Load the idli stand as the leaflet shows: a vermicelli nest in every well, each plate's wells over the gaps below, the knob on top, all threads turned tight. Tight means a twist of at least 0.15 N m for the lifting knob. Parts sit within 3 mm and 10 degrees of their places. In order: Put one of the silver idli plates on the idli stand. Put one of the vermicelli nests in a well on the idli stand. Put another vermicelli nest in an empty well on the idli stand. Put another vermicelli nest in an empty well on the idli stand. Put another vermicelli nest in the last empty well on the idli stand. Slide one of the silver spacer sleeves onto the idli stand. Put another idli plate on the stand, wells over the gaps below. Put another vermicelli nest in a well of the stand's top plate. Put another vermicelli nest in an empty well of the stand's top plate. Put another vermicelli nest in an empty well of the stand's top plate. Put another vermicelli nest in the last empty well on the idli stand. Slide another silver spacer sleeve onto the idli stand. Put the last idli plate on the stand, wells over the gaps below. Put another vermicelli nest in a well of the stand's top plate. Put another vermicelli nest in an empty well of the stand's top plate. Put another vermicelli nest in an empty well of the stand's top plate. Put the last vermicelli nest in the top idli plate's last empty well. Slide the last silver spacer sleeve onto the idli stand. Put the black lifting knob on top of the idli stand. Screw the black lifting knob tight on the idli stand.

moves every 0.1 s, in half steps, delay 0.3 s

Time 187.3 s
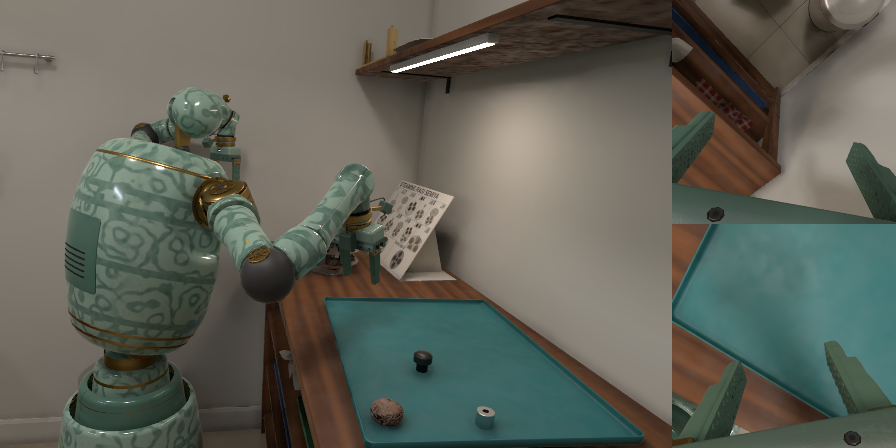C511 R522581510516596522577501437066e475563448 L411556666500600500428500569110e342519673

R509512388498508499500e441490488
R509512388498508499500e454496494
R511510388498506499500e462492495
R511510388496506499500e468486495
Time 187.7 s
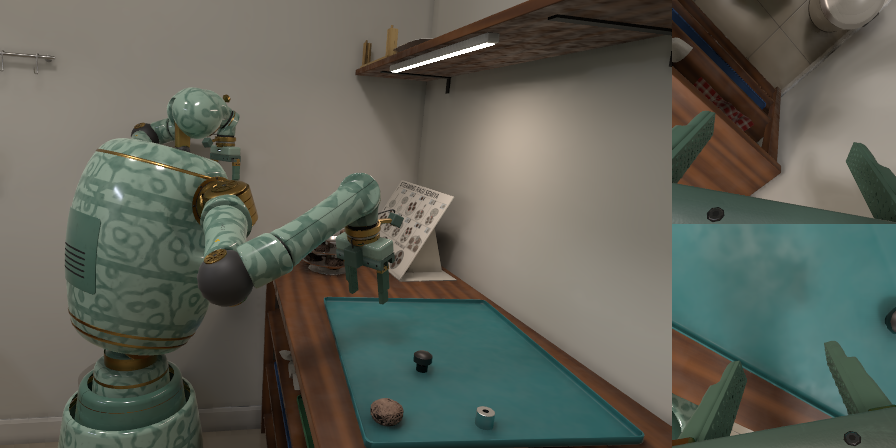C511 R524584487517596521575501434066e459563443 L411556666500600500428500569110e342519673

R509510386496506499500e481478494
R508512385498506499500e489482497
R508512390498506499500e499482498
R510512390498506499500e507482498
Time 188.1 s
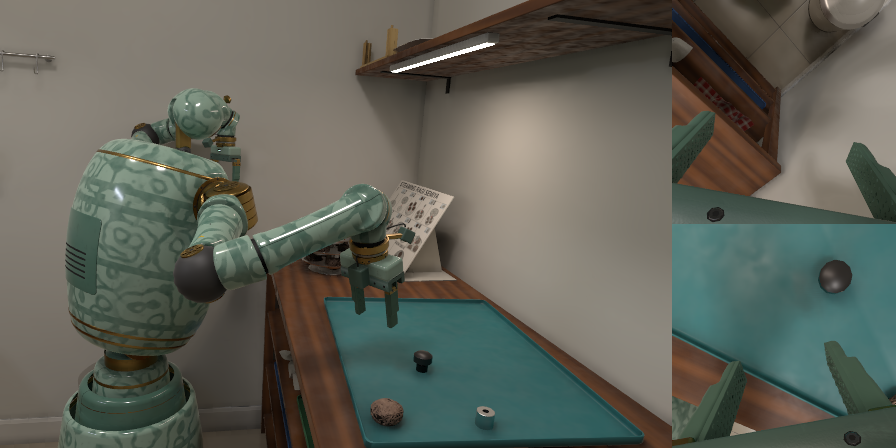C511 R526586464518596520572501430066e451561442 L411556666500600500428500569110e342519673

R510518392498506501500e515482498
R507528400498506501500e516490501
R504540430
R503544463
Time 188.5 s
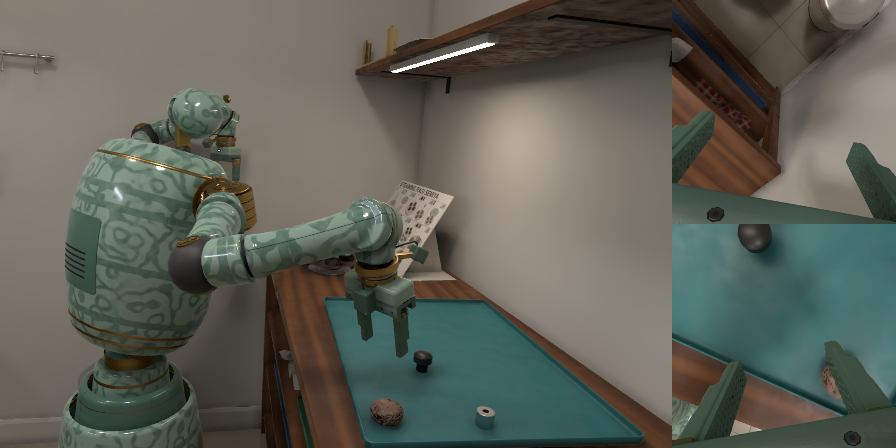C511 R528589441519596519569501427066e450558442 L411556666499600500428500569110e342519673

R502530486
hold
R499500498
hold
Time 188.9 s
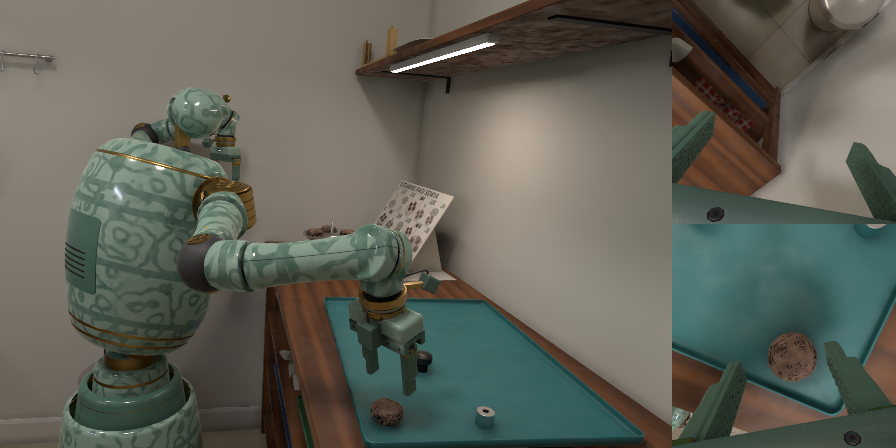C511 R529597426519596518567501426066e453557442 L411556666500600500428500569110e342519673

hold
hold
R500514500
R500528500
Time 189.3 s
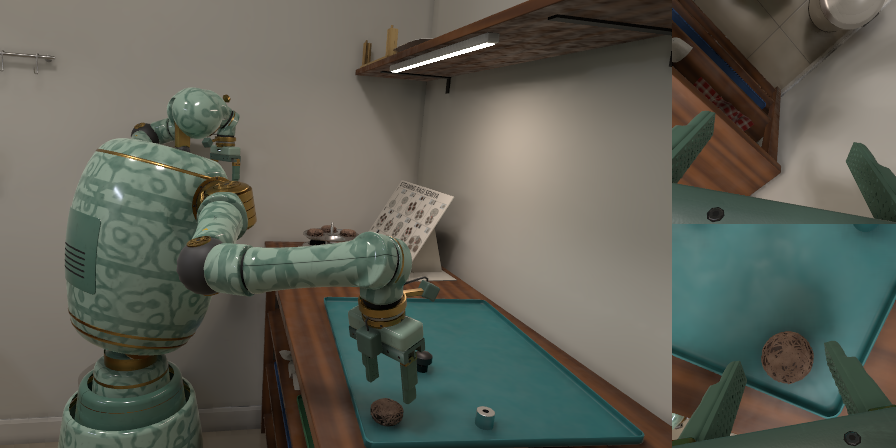C511 R529598425519597518567501426066e453558442 L411556666500600500428500569110e342519673

R500532500501502498500
R500526500
R498522499498500499500
R500520500e503518503
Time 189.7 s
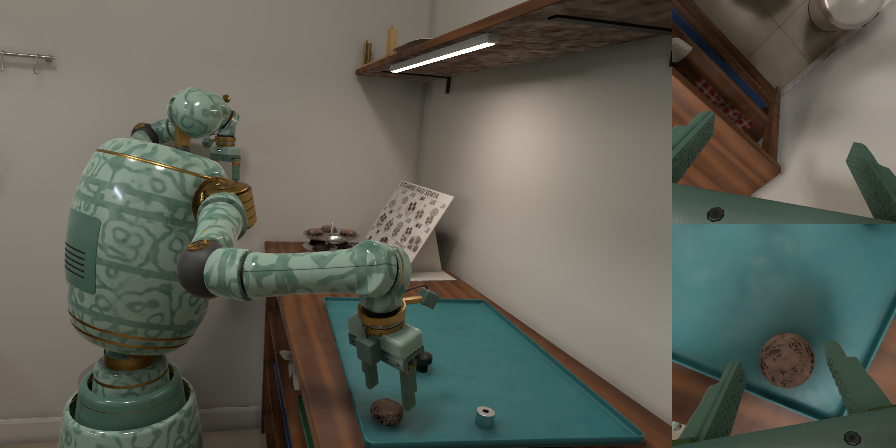C511 R530602425519597518567501425066e453560442 L411556666499600500428500569110e342519673

R500514500
hold
hold
R498498499500500500477
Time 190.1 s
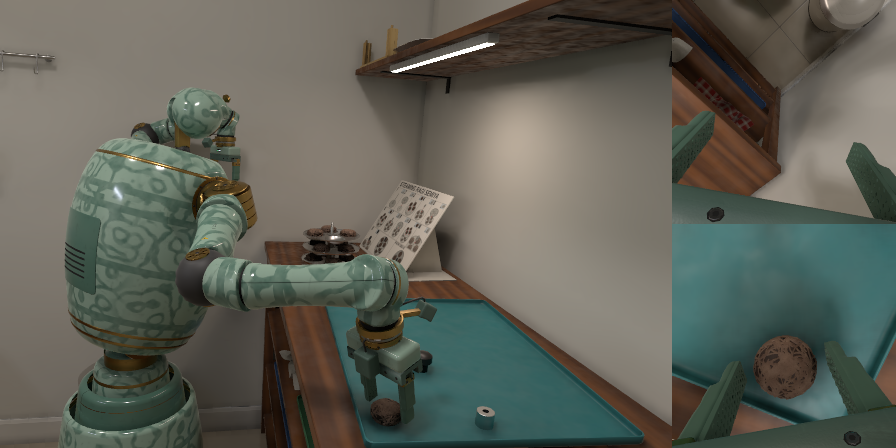C511 R530607426520597517566500425066e453563443 L411556666500600500428500569110e342519673

hold
hold
hold
hold
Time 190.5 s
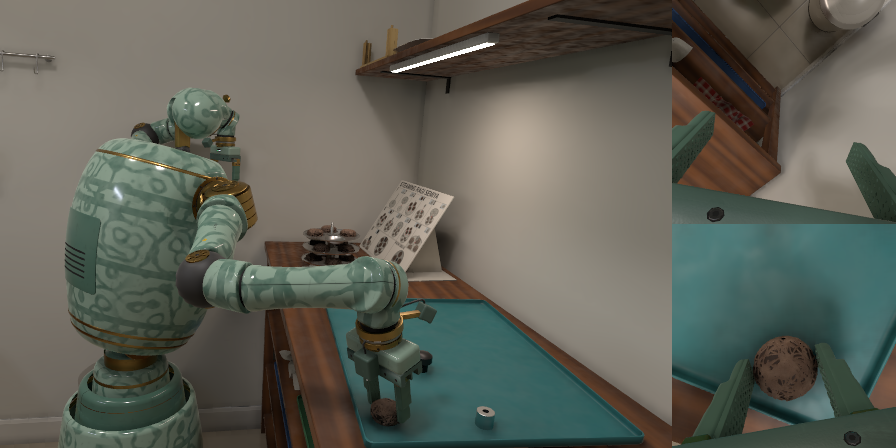C511 R529607425520597517566500425048e453564443 L411556666500600500428500569110e342519673

hold
R499472502
R500446508
R499434537
R500436569502498501500
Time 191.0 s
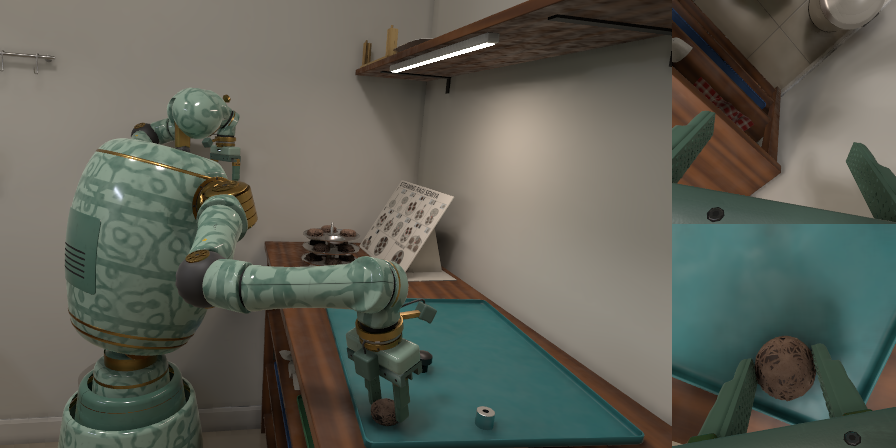C511 R529607425520597517566500425046e453564443 L411556666499600500428500569110e342519673

R499454592e492500500
R497474606502496501500e495518503
R497484612e499524504
R499486613502496501500
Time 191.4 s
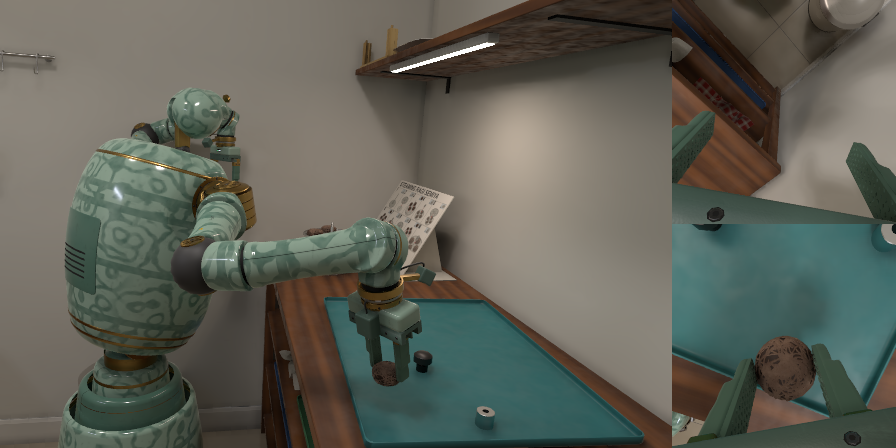C511 R529593435519597517567499426046e451558442 L411556666499600500428500569110e342519673

R499486615
R499486615
R499484615502496499500e539518508
R499484615e551518511
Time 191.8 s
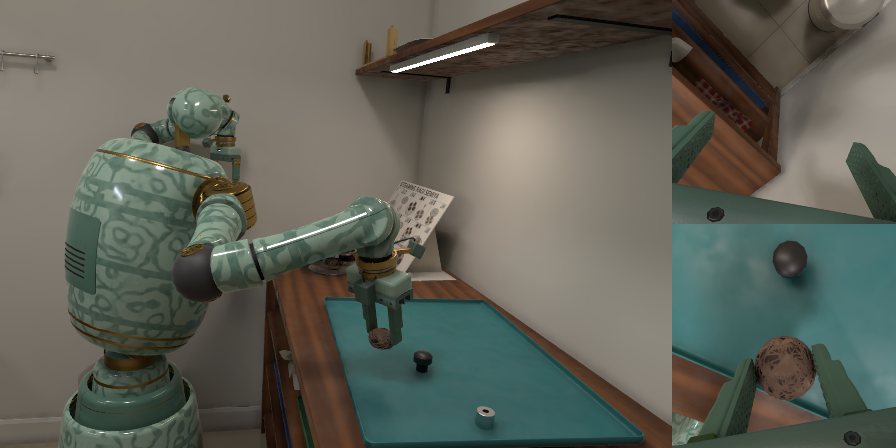C511 R529590459519597517569499427046e451561442 L411556666499600500428500569110e342519673

R497486612502496501500e557510511
R497486614e564502515
R497484614502496501500e575496521
R494484615e578494524
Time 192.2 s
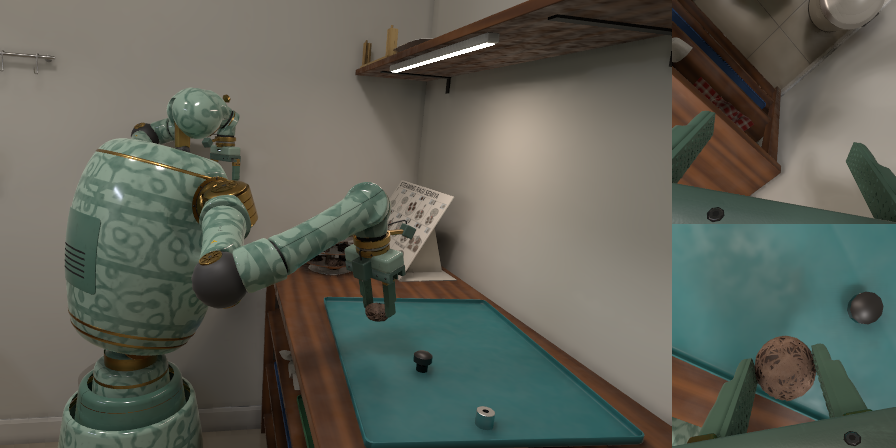C511 R529587483519597518570499428046e459564444 L411556666499600500428500569110e342519673

R492484617e583490529
R489486614501496498500e585486536
R485484612e587476543
R483484612502496501500e586464549
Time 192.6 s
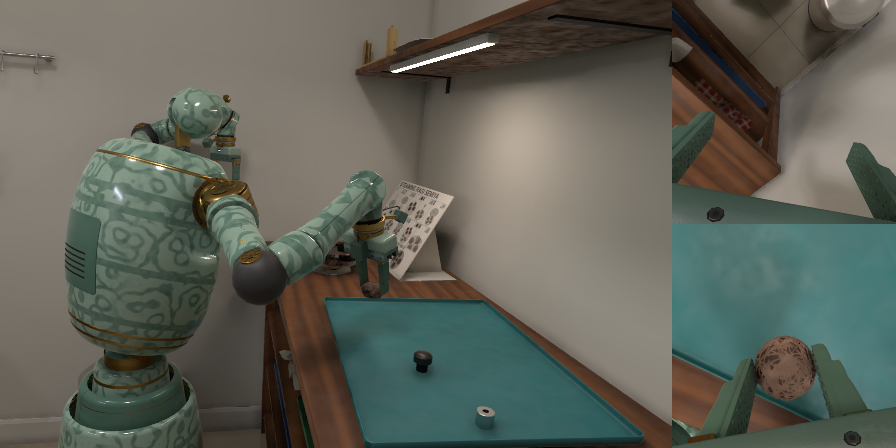C511 R528584507518597518571500430046e474563447 L411556666499600500428500569110e342519673

R481484611e585454557
R479484613
R477486612502496499500
R475484611
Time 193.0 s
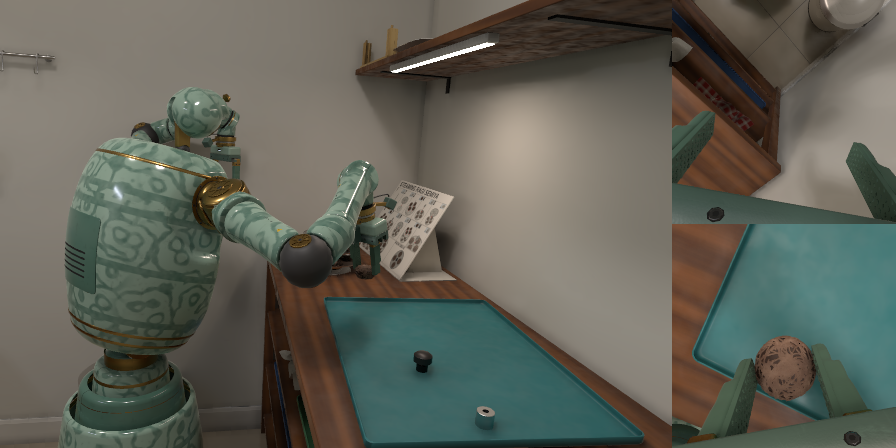C511 R525581531518597518573500432046e493558456 L411556666499600500428500569110e342519673

R475484611502496501500
R475484611502496501500
R474484613
R474484613504498501500e535444607
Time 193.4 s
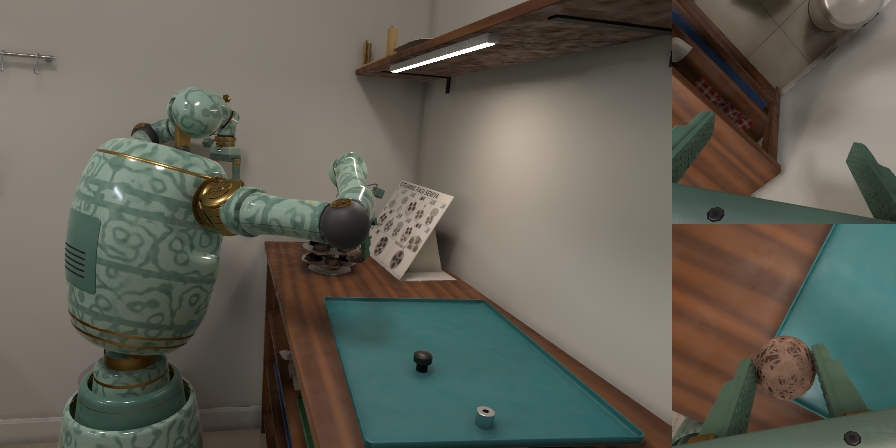C511 R520578554518597518574499433046e509544472 L411556666499600500428499569110e342519673

R474484613504496501500e525448612
R475484611502496499500e516458612
R475484611e509468616
R475484610502498499500e501472609
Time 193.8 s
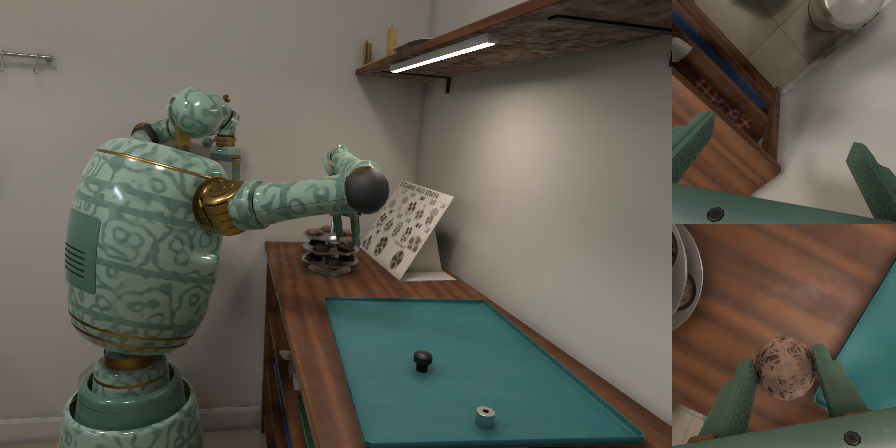C511 R515575578517597519576500434046e519530494 L411556666499600500428499569110e342519673

R479486592
R484490566502498501500
R491494535502498501500
hold
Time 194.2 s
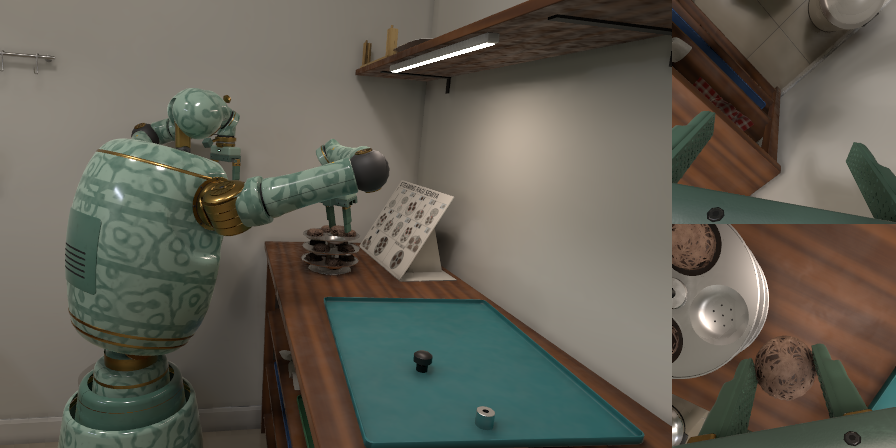C511 R510572601517597519577500436046e521522518 L411556666499600500428500569110e342519673

hold
R500496500
R499498504
R499508518
